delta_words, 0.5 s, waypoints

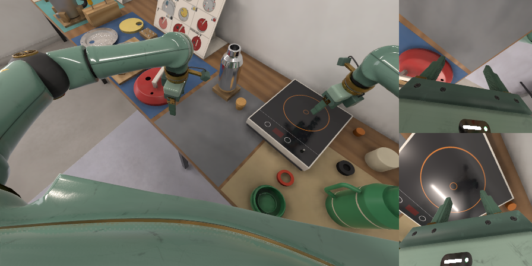R 444 488 364, -1 99 10, 95 -2 32, 66. L -80 481 388, -11 99 2, -24 0 -97, 90. Base. Camera 587, 0 88 47, 100 0 0

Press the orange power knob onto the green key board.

R right 117 down 9 near 35 tipaway 6 cw 18 tipleft 1 close 13 L right 0 B500500500
